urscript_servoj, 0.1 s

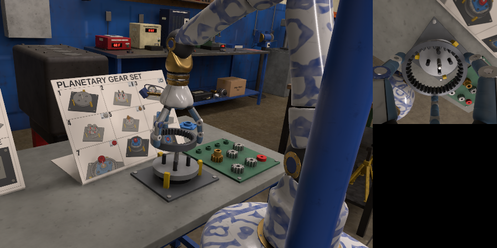R joints 11 15 29 111 -8 56 85, 446 97 132, 0 1 -100, 44 -90 -1, 125, tips 0 -71 147, 60 34 147, -61 35 147. Torso joints 505. Base. Camera -254 447 444, 83 -46 -33, -46 -88 7
servoj([0.1997, 0.2547, 0.5043, 1.9460, -0.1352, 0.9776, 1.4818])
rq_move(31)
set_thumb([0.000, -0.071, 0.147])
set_index([0.060, 0.034, 0.147])
set_middle([-0.061, 0.035, 0.147])
set_torso([0.505])
set_base([0.000, 0.000, 0.0000])

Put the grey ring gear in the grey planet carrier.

servoj([0.2206, 0.3223, 0.4948, 2.0029, -0.1934, 0.8624, 1.4948])
rq_move(58)
set_thumb([0.000, -0.047, 0.149])
set_index([0.028, 0.017, 0.147])
set_middle([-0.028, 0.016, 0.147])
